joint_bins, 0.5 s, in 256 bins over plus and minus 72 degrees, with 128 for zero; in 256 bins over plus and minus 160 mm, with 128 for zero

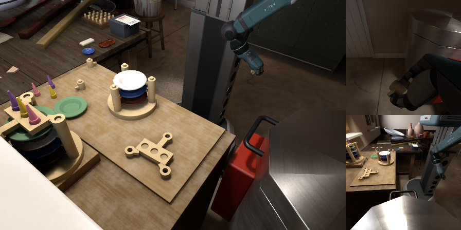R joints -107 98 126 -87 54, -52 249 727, -55 14 -82, 40 91 -11, 16, tips 16 23 124, 15 63 126, 7 45 64. Torso joints 785. Camera 912 448 1294, -60 -40 -70, -60 80 5

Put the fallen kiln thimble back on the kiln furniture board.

128 129 127 128 128 3 128 128 128 128 128 128 128 128 128 157
